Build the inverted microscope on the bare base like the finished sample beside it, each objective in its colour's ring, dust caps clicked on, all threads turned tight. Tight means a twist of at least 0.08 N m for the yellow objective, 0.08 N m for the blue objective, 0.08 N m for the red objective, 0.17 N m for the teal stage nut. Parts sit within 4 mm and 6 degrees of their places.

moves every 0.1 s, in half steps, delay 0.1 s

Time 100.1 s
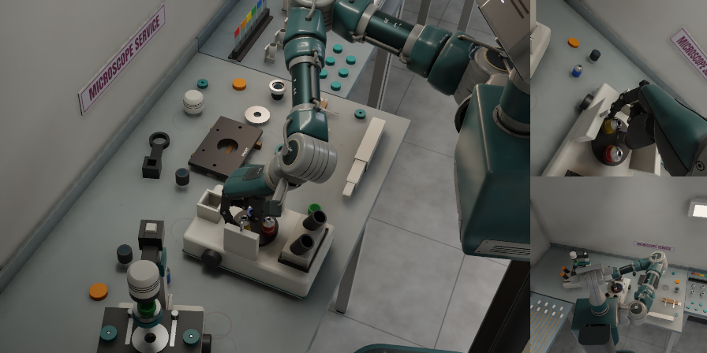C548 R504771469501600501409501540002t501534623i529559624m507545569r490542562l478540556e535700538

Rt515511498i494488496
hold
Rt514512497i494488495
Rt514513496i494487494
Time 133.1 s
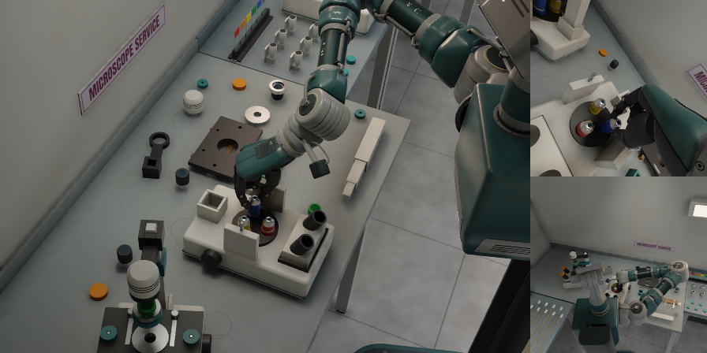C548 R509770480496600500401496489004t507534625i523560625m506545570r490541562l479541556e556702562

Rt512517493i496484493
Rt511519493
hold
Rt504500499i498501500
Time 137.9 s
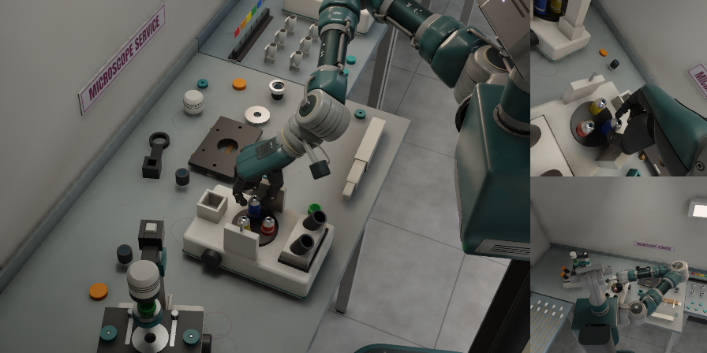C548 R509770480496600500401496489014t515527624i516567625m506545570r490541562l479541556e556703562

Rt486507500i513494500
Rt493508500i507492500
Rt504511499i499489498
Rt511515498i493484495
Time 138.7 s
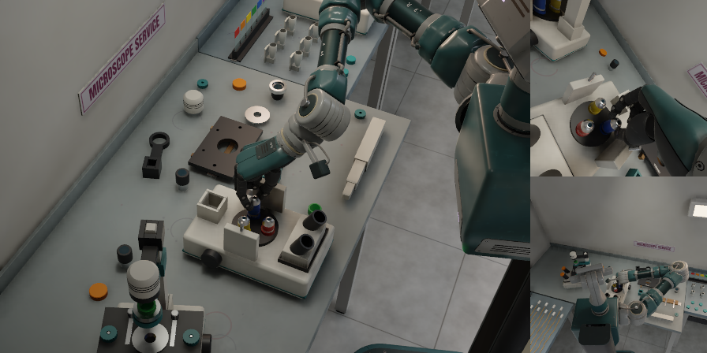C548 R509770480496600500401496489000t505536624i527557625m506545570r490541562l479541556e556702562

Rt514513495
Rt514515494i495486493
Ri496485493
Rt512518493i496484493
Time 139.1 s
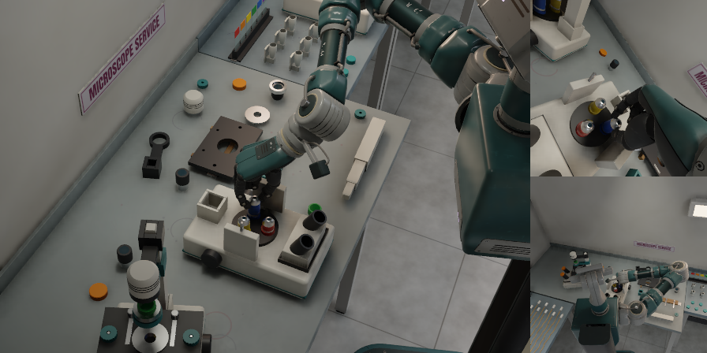C548 R509770480496600500401496489005t509533624i522561625m506545570r490541562l479541556e556702562

Rt511519493i498483494
hold
Rt503499499i499502500
Rt502496500i499505500
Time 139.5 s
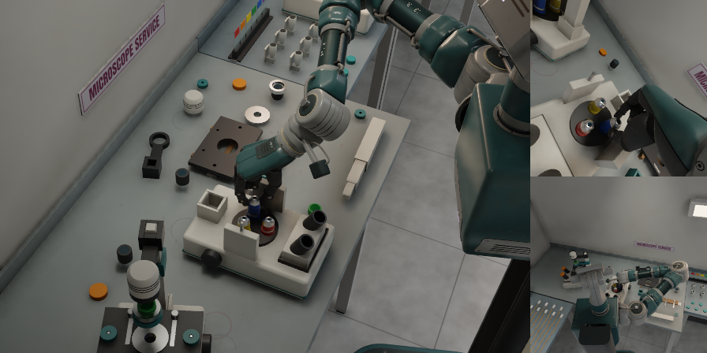C548 R509770481496600500401496489007t515531624i516563625m506544570r490541562l479541556e556703562

Rt500496500
Rt494498500i504502500
Rt488502500i510498500
Rt486506500i513495500
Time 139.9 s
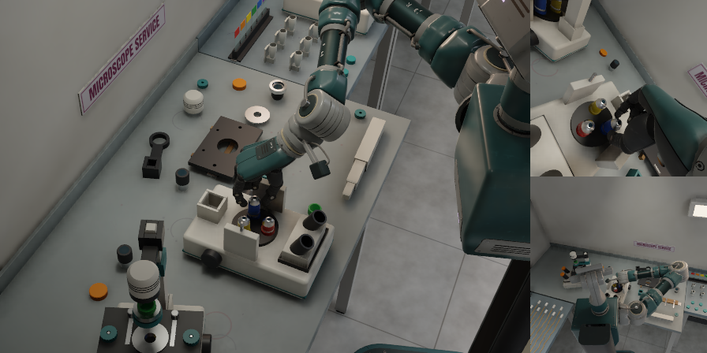C548 R509770480496600500401496489013t512527624i518567625m506545570r490541562l479541556e555703562

Rt490507500i509493500
Rt499510499i502491498
Rt508514498i495486496
Rt513516497i493484494
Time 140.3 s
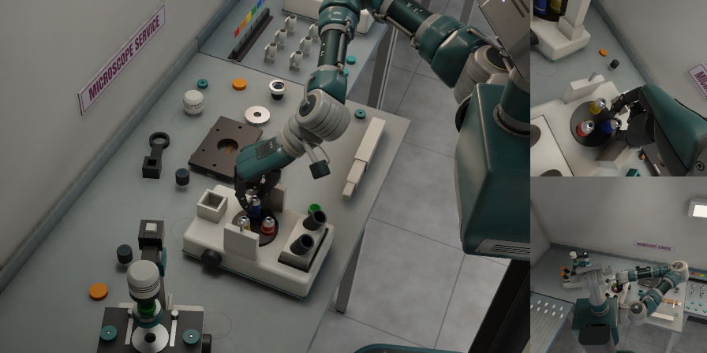C548 R509770480496600500401496489000t502536624i528558624m506545570r490541562l479541556e556703562

Rt515510498i494488496
Rt514511498
Rt514511497i494488495
Rt514513496i494487494
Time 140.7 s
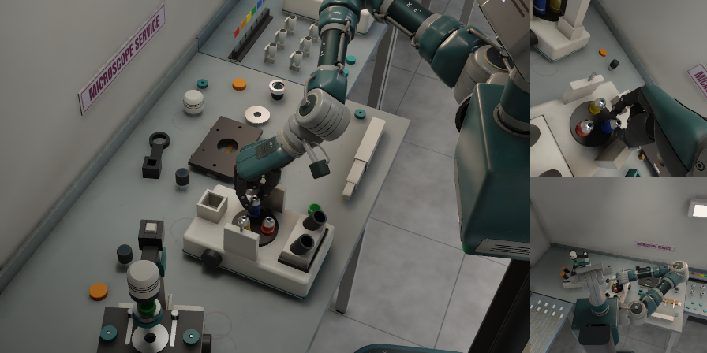C548 R509770480496600500401496489001t505535624i526558625m506545570r490541562l479541556e556702562

Rt514514494i494486493
Rt514516493i495485493
Rt513518493i496484493
hold
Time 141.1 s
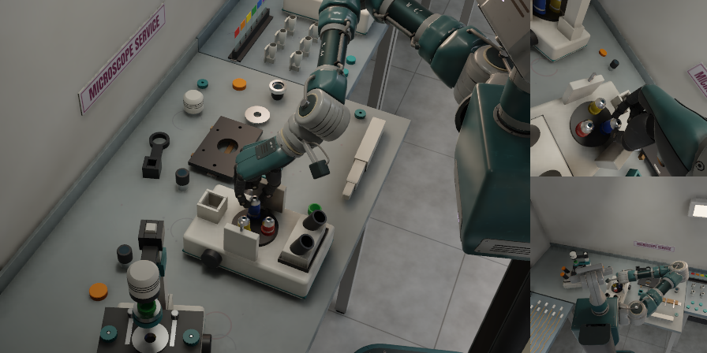C548 R509770480496600500401496489006t511532624i520561625m506545570r490541562l479541556e556702562

Ri500483494
Rt503500499i499501500
Rt502497499i499504500
Rt501496500i499505500
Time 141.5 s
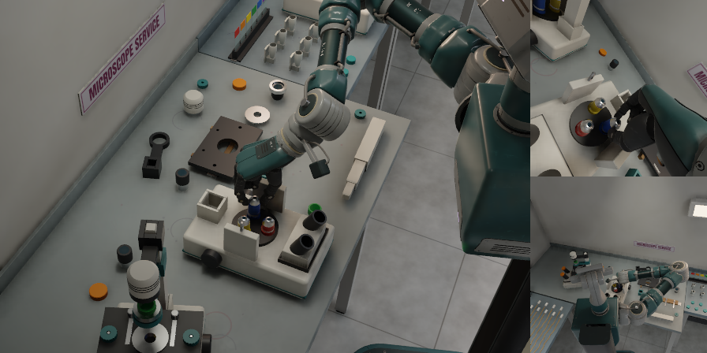C548 R509770481496600500401496489009t515530624i516564625m506545570r490541562l479541556e556702562

Rt497498500i502503500
Rt490500500i508500500
Rt486504500i512496500
Rt488507500i512494500
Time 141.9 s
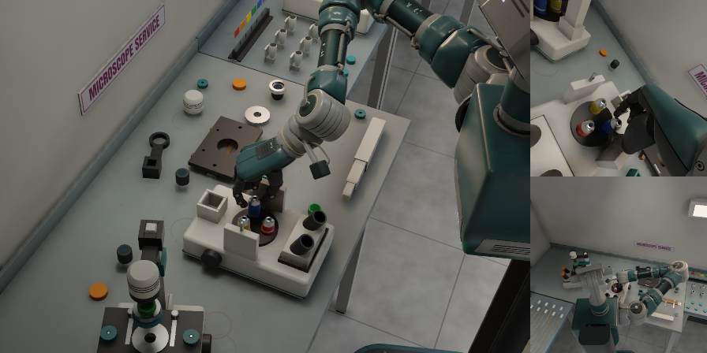C548 R509770480496600500401496489013t509528624i521566625m506545570r490541562l479541556e556703562

Rt495509500i505492499
Rt505512499i497488497
Rt512516497i493484495
Rt515511498i494488496
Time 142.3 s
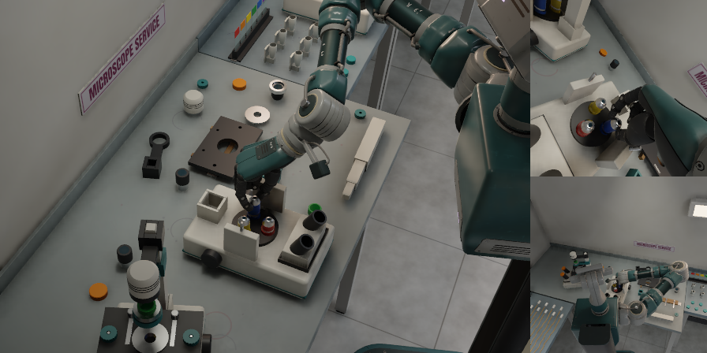C548 R509770480496600500401496489000t503537624i528557624m506545570r490541562l479541556e556703562

hold
Rt514511497i494488495
Rt514513496i494487494
Rt514514495
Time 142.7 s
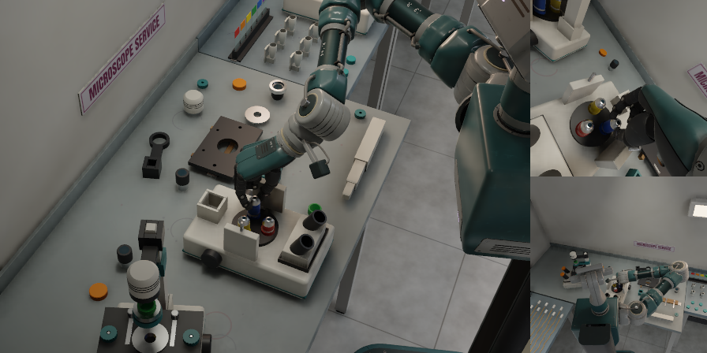C548 R509770480496600500401496489002t506535624i525559625m506545570r490541562l479541556e556702562

Rt513516494i495485493
Rt513517493
Rt512519493
Ri500483494
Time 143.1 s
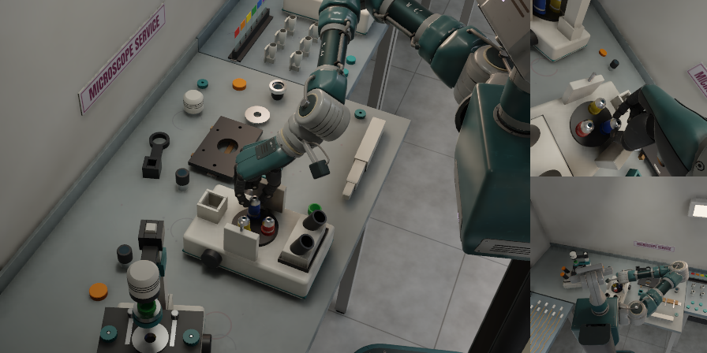C548 R509770480496600500401496489007t512531624i518562625m506545570r490541562l479541556e556702562

Rt504500499i498501500
Rt503498499i498503500
Rt502496500i498505500
Rt500497500i500503500
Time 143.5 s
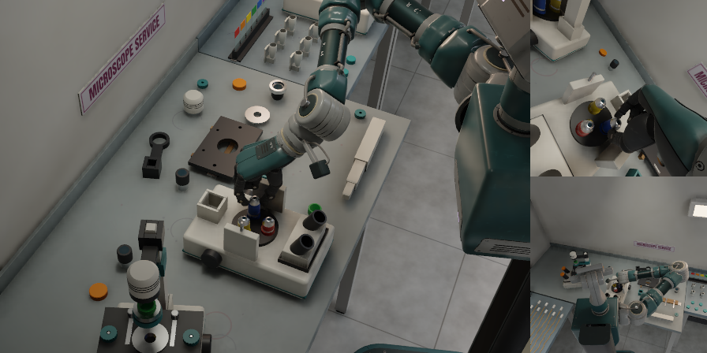C548 R509770480496600500401496489011t516529624i515565625m506545570r490541562l479541556e556703562

R501500499t493499500i506501500
Rt487503500i511497500
Rt486506500i513494500
Rt491508499i508493499
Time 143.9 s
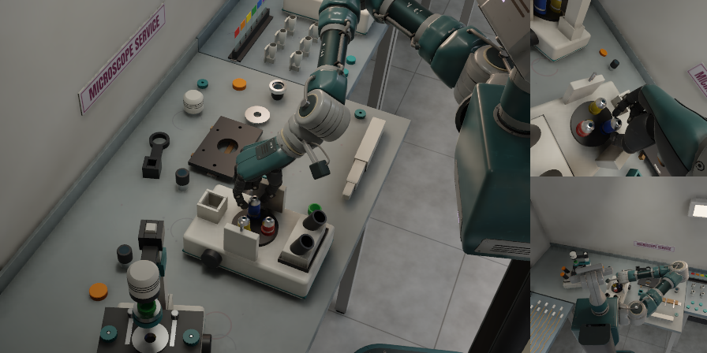C548 R509770480496600500401496489011t506529624i524565626m506545570r490541562l479541556e556703562

Rt501511499i500490498
Rt510515498i494486496
Rt513516497i492484494
Rt514510498i494488495
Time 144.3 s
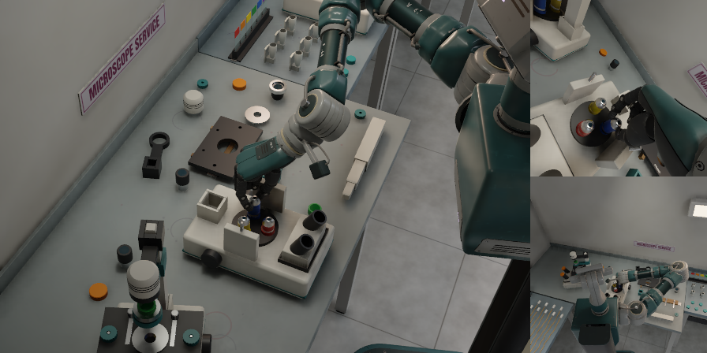C548 R509770480496600500401496489000t503537624i527557625m506545570r490541562l479541556e556703562

Rt515510498i495488495
Rt515512497
Rt514514495i495487494
Rt514515494
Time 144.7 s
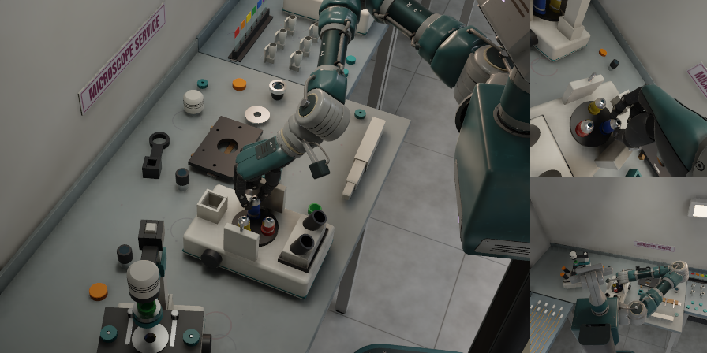C548 R509770480496600500401496489002t506535624i525559625m506545570r490541562l479541556e556703562

Rt514516494i495485493
Rt513517493i496484493
Rt512519493
Ri500482494
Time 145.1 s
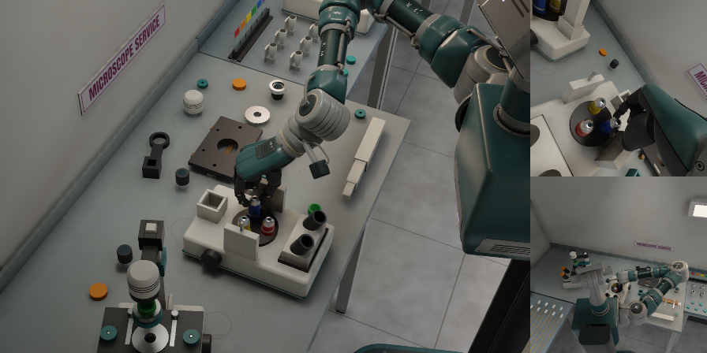C548 R509770481496600500401496489007t513532624i517562625m506545570r490541562l479541556e556703562

Rt503499500i499502500
Rt502496500i499505500
Rt501496500
Rt496497500i503502500
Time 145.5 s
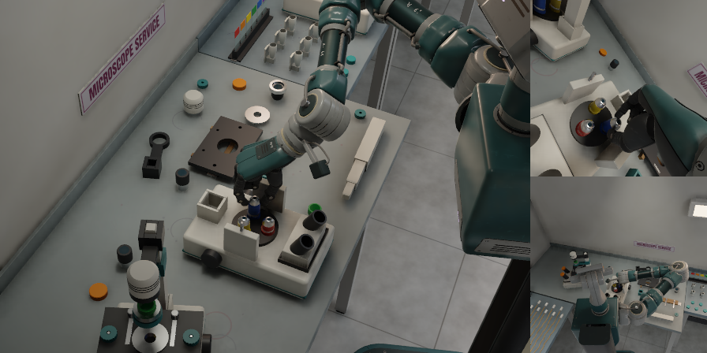C548 R509770480496600500401496489011t516529624i515566625m506545570r490541562l479541556e556703562

Rt489501500i509499500
Rt486505500i513495500
Rt488507500i511494500
Rt497509499i504492499
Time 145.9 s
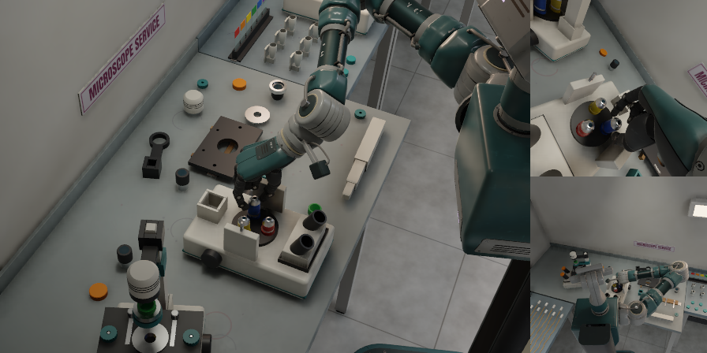C548 R509770480496600500401496489009t504530624i527564625m506545570r490541562l479541556e556703562

Rt507513498i496487497
Rt513516496i492483494
Rt514511498i493488495
Rt514511498
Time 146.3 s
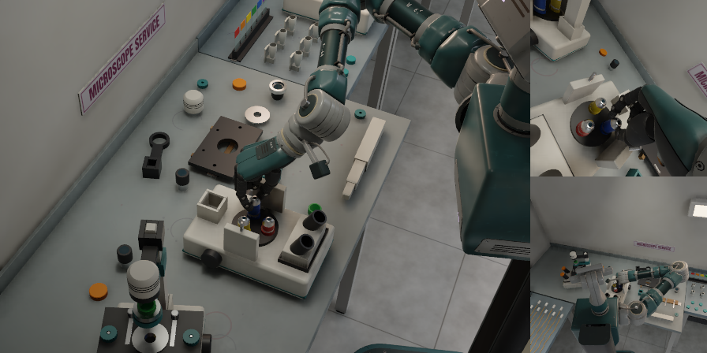C548 R509770480496600500401496489000t504537624i527557625m506545570r490541562l479541556e556703562

Rt514512497
Rt514513496i495487494
Rt514514495i495486494
Rt514516494i495485493
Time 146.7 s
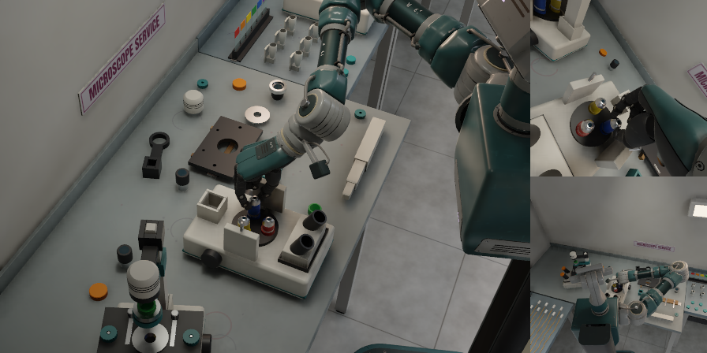C548 R509770480496600500401496489003t507534624i524560625m506545570r490541562l479541556e556703562

Rt513517493i496484493
Rt511519493i497483493
hold
Rt502500499i497501500
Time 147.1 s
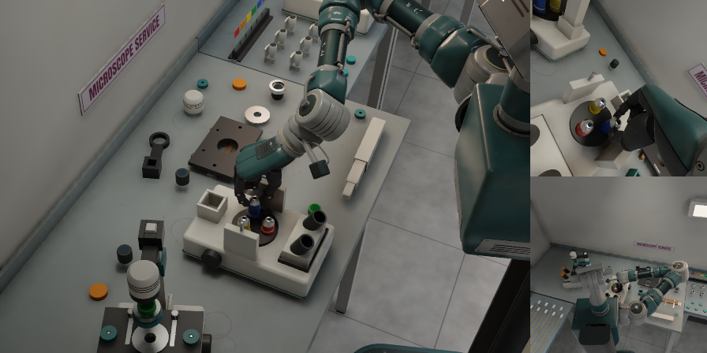C548 R509770481496600500401496489007t515531624i517562625m506545570r490541562l479541556e556703562

Rt501497499i499504500
Rt501496499i499505500
Rt498497500i501503500
Rt491499500i507501500
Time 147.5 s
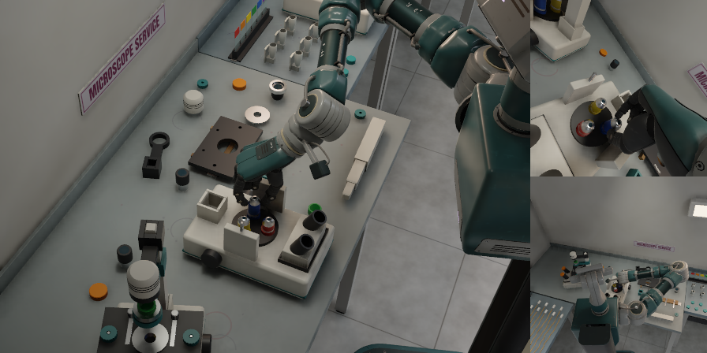C548 R509770480496600500401496489012t517528623i515566625m506545570r490541562l479541556e556703562

Rt486504500i512497500
Rt487507500i513494500
Rt494508500i507492499
Rt503511500i499489498
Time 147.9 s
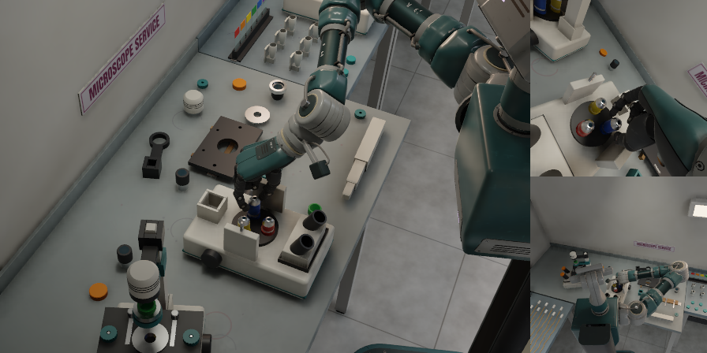C548 R509770480496600500401496489007t502532624i529563625m506545570r490541562l479541556e556703562

Rt511515497i493485495
Rt513516496i493484494
Rt513509498i494489496
Ri494489495
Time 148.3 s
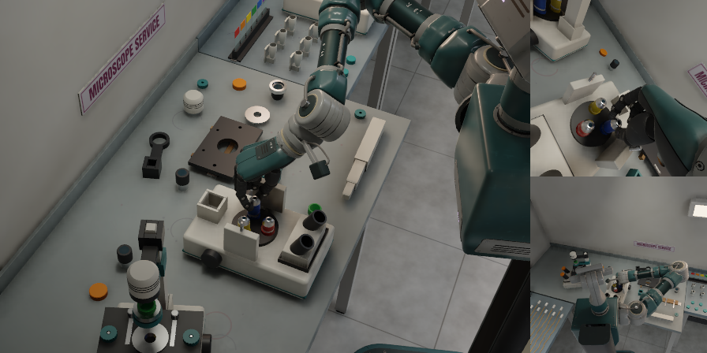C548 R509770480496600500401496489000t504539623i528556624m506545570r490541562l479541556e556703562

Rt513510497i493488495
Rt513513495i494487494
Rt513515494
Rt512517493i496485493
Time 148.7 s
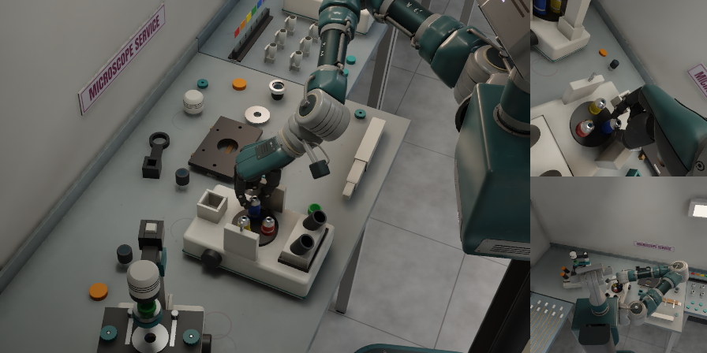C548 R509770480496600500401496489004t509533624i521560625m506545570r490541562l479541556e556703562

Rt511518493
Ri499483494
hold
Rt501498499i500502500
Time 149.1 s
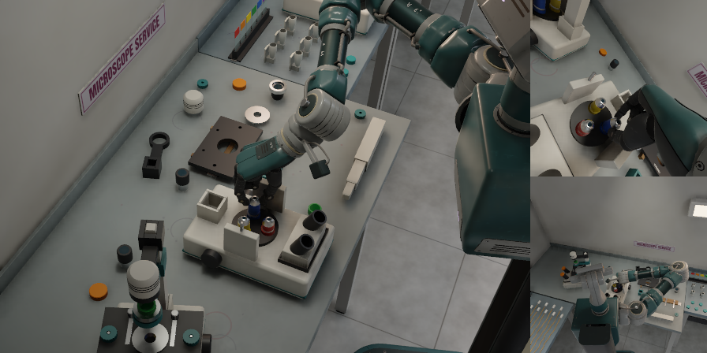C548 R509770481496600500401496489007t516532624i515562625m506544570r490541562l479541556e556703562

Rt500495500i499505500
Rt499496500i500505500
Rt494498500i504502500
Rt488502500i510498500
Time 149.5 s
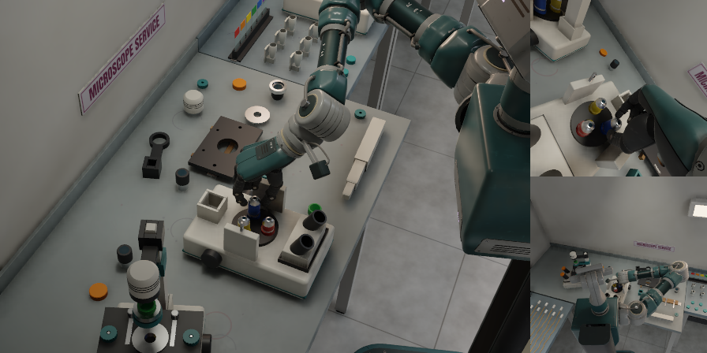C548 R509770480496600500401496489013t516528624i515567625m506545570r490541562l479541556e556703562

R501500499t486506500i513494500
Rt490507500i510493500
Rt499510499i502491498
Rt508514498i495487496
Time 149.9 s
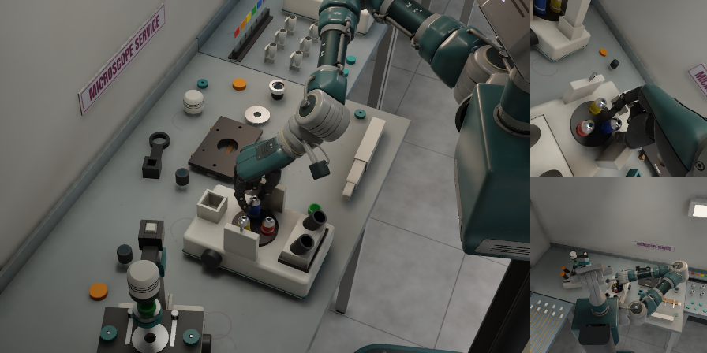C548 R509770480496600500401496489004t501533624i529561625m506545570r490541562l479541556e556703562

Rt513516496i492484494
Rt515510498i494488496
Rt515510498
Rt514512497i495488495
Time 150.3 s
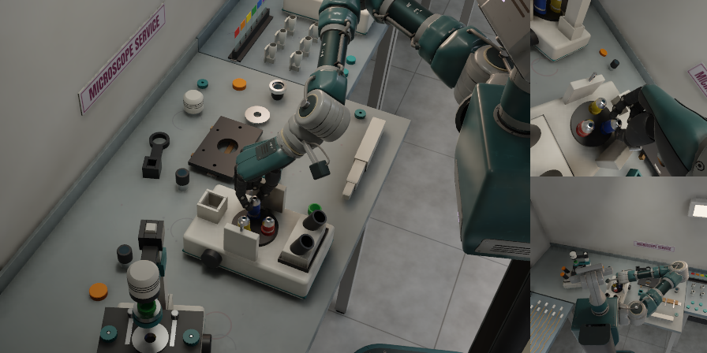C548 R509770480496600500401496489001t505536624i526558625m506545570r490541562l479541556e556703562

Rt514514496i495487494
Rt513515494i495486493
Rt513517493i496485493
Ri496484493
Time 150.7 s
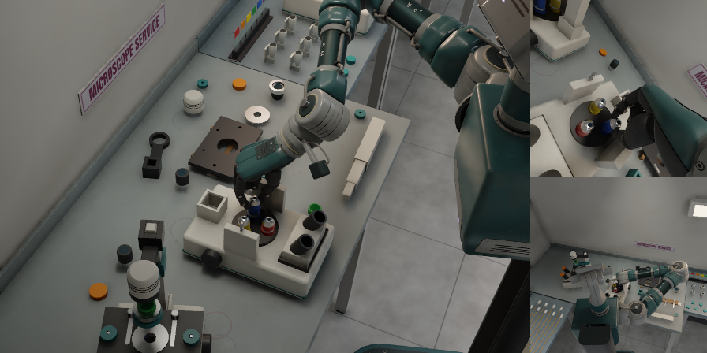C548 R509770480496600500401496489005t509533624i522560625m506545570r490541562l479541556e556703562

Rt511519493
Ri499483494
Rt503500499i498502500
Rt503497499i499505500
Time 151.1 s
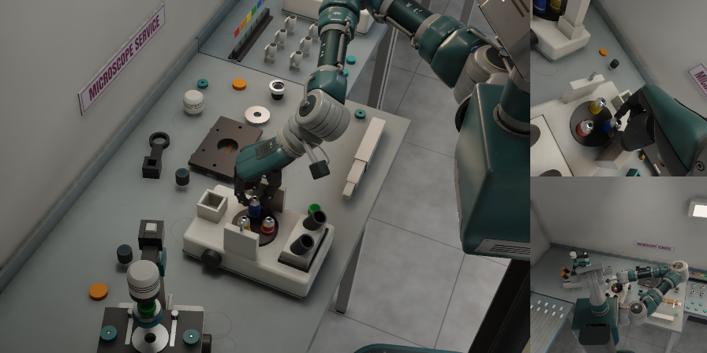C548 R509770480496600500401496489007t515531624i515562625m506544570r490541562l479541556e556703562

Rt502496500
Rt497497500i502503500
Rt490500500i508500500
Rt486504500i513496500
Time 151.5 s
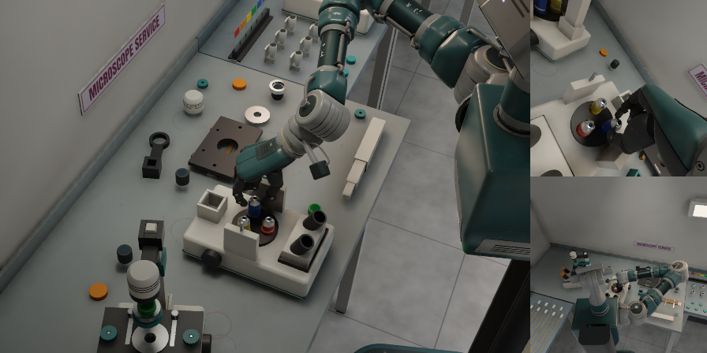C548 R509770480496600500401496489013t514527624i517567625m506545570r490541562l479541556e555703562

Rt487507500i512494500
Rt495509500i505492500
Rt505513499i497488498
Rt512516497i492484495
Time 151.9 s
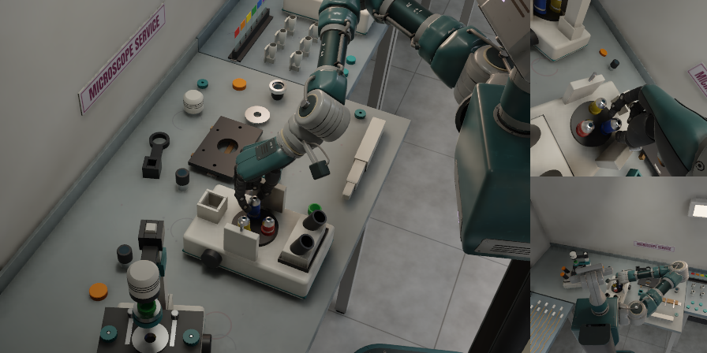C548 R509770480496600500401496489002t501535624i529559625m506545570r490541562l479541556e556703562

Rt515511498
Ri495488495
Rt514511497i495488495
Rt514513496i495487494
